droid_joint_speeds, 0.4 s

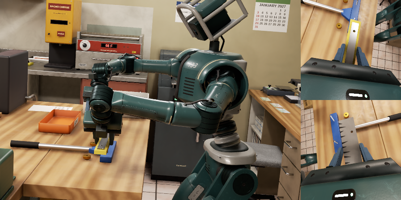R joints 87 33 -88 101 -83 53 -15, 472 19 104, 10 62 -78, 99 -17 -1, 51. L joints 64 66 -56 77 -61 98 -86, 458 353 108, -11 -65 -76, -99 17 1, 35. Torso joints 384. Base. Camera 565 1830 518, -16 -97 -18, -99 15 7

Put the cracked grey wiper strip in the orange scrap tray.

[-0.12, 0.37, 0.16, -0.27, 0.36, 0.23, -0.74, 0.63, -0.01, 0.00, 0.00, 0.00, 0.00, -0.01, -0.01, 0.77, 0.004, 0.000, 0.000, 0.000]
